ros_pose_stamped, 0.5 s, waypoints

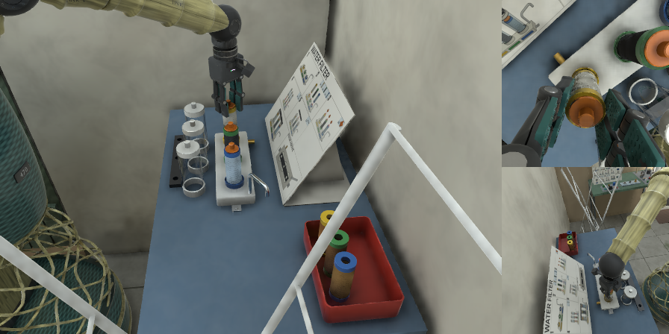R 701 250 158, -1 0 -100, -71 -70 0, 37. Camera 870 -713 721, -9 77 -63, 100 9 -3
pose: {position: {x: 0.7014, y: 0.2498, z: 0.1580}, orientation: {x: 0.923, y: -0.385, z: -0.003, w: 0.000}}
gripper: {position: 0.0368}

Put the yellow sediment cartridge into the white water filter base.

pose: {position: {x: 0.7011, y: 0.2505, z: 0.1459}, orientation: {x: 0.923, y: -0.386, z: -0.004, w: -0.005}}
gripper: {position: 0.0271}
